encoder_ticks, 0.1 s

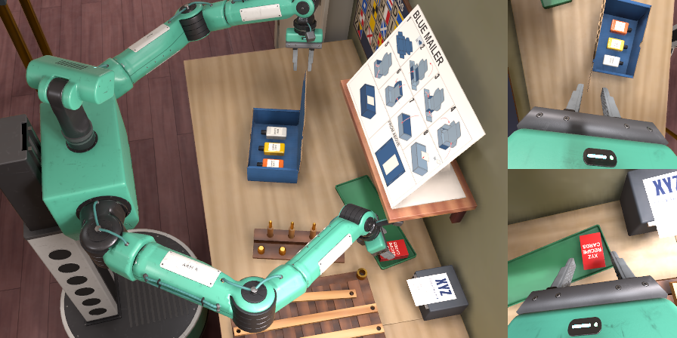R joints 95 42 -104 76 -107 55 -133, 816 -328 930, 54 -4 -84, -8 -100 -1, 69. L joints 95 33 -74 59 102 -104 -76, 727 254 1097, -8 -29 -95, -95 30 -1, 35. Torso joints 585. Base. Camera 291 -955 2373, 12 55 -82, 97 -23 -1
3129,2522,862,2908,827,2676,535,69,3132,2423,1209,2725,3203,861,1179,35,585,0,0,2048

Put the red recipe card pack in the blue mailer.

3102,2473,872,2807,894,2691,456,69,3132,2424,1209,2727,3204,861,1180,35,585,0,0,2048
